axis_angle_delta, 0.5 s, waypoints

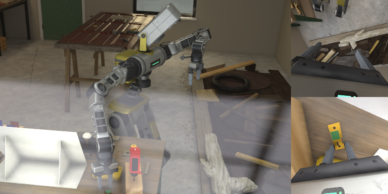R 257 -700 13, 0 0 -100, -58 -81 0, 34. L 300 160 263, 0 0 -100, 0 100 0, 110. Base. Camera 1065 -1786 1027, -45 80 -39, 86 50 3

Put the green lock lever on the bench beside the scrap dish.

right position: 0.0 0.1 1.7; gripper: 0.0
base: 0.0 0.0 0.0
